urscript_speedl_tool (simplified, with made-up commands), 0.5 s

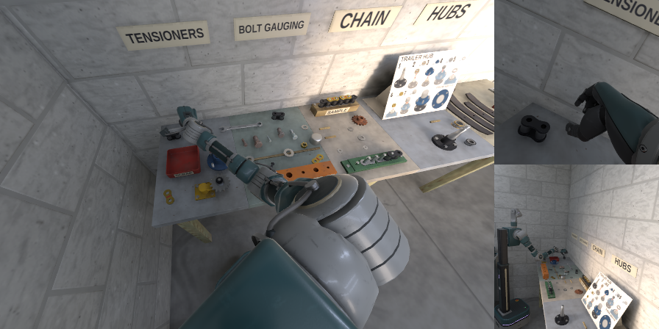R -305 536 597, -41 79 45, -20 -56 80, 25, tips 15 19 124, 15 75 125, 6 44 74, -10 41 66, -22 40 60. Base. Camera 637, 0 84 55, 100 0 0

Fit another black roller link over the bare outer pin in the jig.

speedl(in_tool([0.047, -0.028, 0.043, 0.76, 0.57, 0.46]), a=5)
rq_move(188)
set_thumb([0.000, 0.000, 0.000])
set_index([0.000, 0.000, 0.000])
set_middle([0.000, 0.000, 0.000])
set_ring([0.000, 0.000, 0.000])
set_little([0.000, 0.000, 0.000])
set_base([0.000, 0.000, 0.000])
